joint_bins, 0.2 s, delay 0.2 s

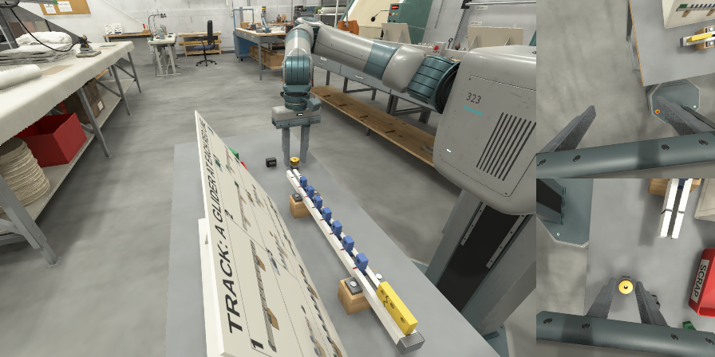R joints 115 55 -112 130 -80 80 -22, 460 -268 32, 0 0 -100, 100 5 0, 42. L joints 19 125 -2 118 128 -90 22, 348 492 240, 0 0 -100, 0 -100 0, 128. Torso joints 564. Base. Camera 686 381 416, -18 -82 -55, -97 23 -3

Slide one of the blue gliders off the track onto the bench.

129 108 132 119 136 126 137 83 128 128 128 128 128 128 128 255 128 128 128 128
